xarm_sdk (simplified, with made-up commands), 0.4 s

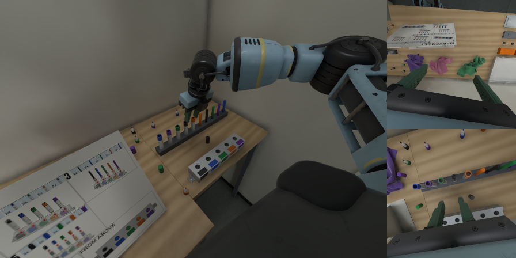R 570 -266 181, 26 4 -96, 17 -99 0, 33. L 464 373 491, 0 0 -100, 0 100 0, 110. Base. Head -31 42. Camera 183 -43 523, 63 -38 -67, -51 -86 0
right.set_servo_cartesian([570.3, -265.7, 180.6, -180.0, -15.4, 9.6])
right.set_gripper_position(253)
left.set_servo_cartesian([463.9, 373.5, 490.6, 180.0, 0.0, -179.9])
left.set_gripper_position(850)
base.move(0.0, 0.0, 0.0)
head.move(-30.9, 42.3)

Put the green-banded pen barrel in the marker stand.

right.set_servo_cartesian([623.8, -232.5, 138.7, -180.0, -15.5, 9.6])
left.set_servo_cartesian([464.3, 373.7, 490.3, 180.0, 0.0, -179.9])
base.move(-0.1, -0.2, 0.0)
